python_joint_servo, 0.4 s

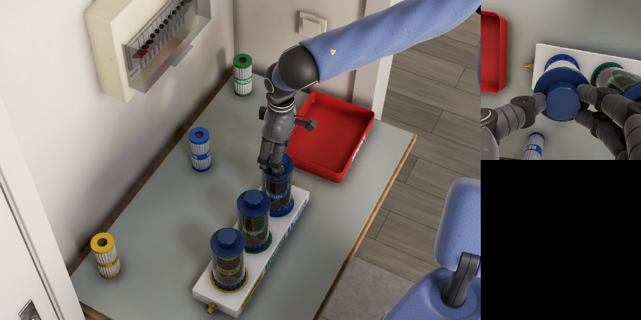R joints 136 24 -114 116 -68 35 56, 632 -38 1089, 1 0 -100, -56 83 0, 32, tips 0 -28 176, 15 27 177, -15 26 177. Torso joints 561. Camera -287 648 2472, 54 -34 -77, -55 -84 -1
arm.servo_j([2.379, 0.415, -1.989, 2.022, -1.188, 0.616, 0.982])
arm.gripper.move(0.032)
arm.move_thumb(0.000, -0.028, 0.176)
arm.move_index(0.015, 0.027, 0.177)
arm.move_middle(-0.015, 0.026, 0.177)
torso.move(0.561)

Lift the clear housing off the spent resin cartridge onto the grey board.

arm.servo_j([2.429, 0.389, -2.053, 2.025, -1.117, 0.638, 0.203])
arm.gripper.move(0.017)
arm.move_thumb(0.000, 0.001, 0.163)
arm.move_index(0.015, 0.004, 0.169)
arm.move_middle(-0.015, 0.004, 0.169)
torso.move(0.560)
